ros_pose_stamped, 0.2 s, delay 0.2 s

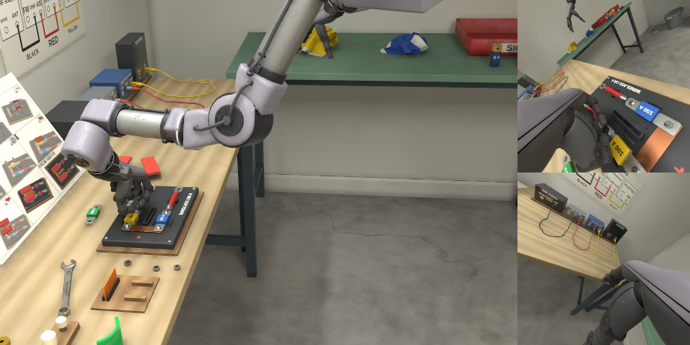R 408 -474 183, 0 0 -100, 100 0 0, 96, tips 15 -12 123, 26 105 124, 5 106 125, -16 106 122, -40 102 103. L 452 321 33, -1 1 -100, -11 99 1, 5, tips 15 -32 108, 22 -60 110, 5 -44 72, -11 -40 64, -27 -38 58. Base. Camera -372 1160 704, 46 -76 -46, -86 -50 -3
right_pose: {position: {x: 0.4078, y: -0.4740, z: 0.1833}, orientation: {x: -0.707, y: -0.707, z: 0.000, w: 0.001}}
right_gripper: {position: 0.0960}
right_thumb: {thumb_x: 0.0150, thumb_y: -0.0121, thumb_z: 0.1231}
right_index: {index_x: 0.0259, index_y: 0.1054, index_z: 0.1244}
right_middle: {middle_x: 0.0050, middle_y: 0.1063, middle_z: 0.1253}
right_ring: {ring_x: -0.0161, ring_y: 0.1062, ring_z: 0.1217}
right_little: {little_x: -0.0397, little_y: 0.1020, little_z: 0.1032}
left_pose: {position: {x: 0.4523, y: 0.3207, z: 0.0333}, orientation: {x: 0.054, y: -0.998, z: -0.007, w: 0.004}}
left_gripper: {position: 0.0045}
left_thumb: {thumb_x: 0.0147, thumb_y: -0.0325, thumb_z: 0.1083}
left_index: {index_x: 0.0221, index_y: -0.0604, index_z: 0.1098}
left_middle: {middle_x: 0.0050, middle_y: -0.0436, middle_z: 0.0717}
left_ring: {ring_x: -0.0114, ring_y: -0.0403, ring_z: 0.0638}
left_little: {little_x: -0.0271, little_y: -0.0378, little_z: 0.0576}
base: {forward: 0.0000, left: 0.0000, turn_left: 0.000}

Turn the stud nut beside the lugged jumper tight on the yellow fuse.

right_pose: {position: {x: 0.4076, y: -0.4741, z: 0.1832}, orientation: {x: -0.707, y: -0.707, z: 0.000, w: 0.000}}
left_pose: {position: {x: 0.4526, y: 0.3233, z: 0.0333}, orientation: {x: 0.519, y: -0.855, z: -0.001, w: 0.001}}
left_gripper: {position: 0.0043}
left_thumb: {thumb_x: 0.0152, thumb_y: -0.0326, thumb_z: 0.1083}
left_index: {index_x: 0.0219, index_y: -0.0603, index_z: 0.1097}
left_middle: {middle_x: 0.0050, middle_y: -0.0437, middle_z: 0.0731}
left_ring: {ring_x: -0.0114, ring_y: -0.0403, ring_z: 0.0662}
left_little: {little_x: -0.0272, little_y: -0.0379, little_z: 0.0588}
base: {forward: 0.0001, left: 0.0000, turn_left: 0.000}
